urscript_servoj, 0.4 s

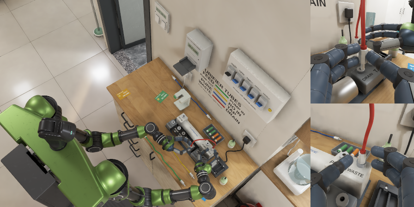R joints 44 10 103 79 -103 20, 591 -409 969, 96 22 -19, 25 -95 18, 27, tips 0 -23 146, 12 21 146, -12 21 146. L joints -37 17 86 81 -60 14, 533 -300 977, 56 -83 0, -83 -56 -4, 8, tips 0 14 145, 12 -11 146, -12 -11 146. Torso joints 548. Base. Camera -8 -566 2511, 35 34 -87, 67 -74 -1
servoj([0.7703, 0.1824, 1.7892, 1.3726, -1.7965, 0.3406]) # right
rq_move(201) # right
set_thumb([0.000, -0.023, 0.146]) # right
set_index([0.012, 0.021, 0.146]) # right
set_middle([-0.012, 0.021, 0.146]) # right
servoj([-0.6530, 0.2883, 1.5090, 1.4081, -1.0483, 0.2436]) # left
rq_move(239) # left
set_thumb([0.000, 0.014, 0.145]) # left
set_index([0.012, -0.011, 0.146]) # left
set_middle([-0.012, -0.011, 0.146]) # left
set_torso([0.548])
set_base([0.000, 0.000, 0.0000])

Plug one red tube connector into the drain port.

servoj([0.8745, 0.1581, 1.9469, 1.4534, -1.9107, 0.4636]) # right
rq_move(203) # right
set_thumb([0.000, -0.022, 0.145]) # right
set_index([0.012, 0.021, 0.147]) # right
servoj([-0.6740, 0.3682, 1.3487, 1.4303, -1.0199, 0.1482]) # left
rq_move(255) # left
set_thumb([0.000, -0.002, 0.138]) # left
set_index([0.012, 0.003, 0.140]) # left
set_middle([-0.012, 0.003, 0.139]) # left
set_base([0.000, 0.000, 0.0004])
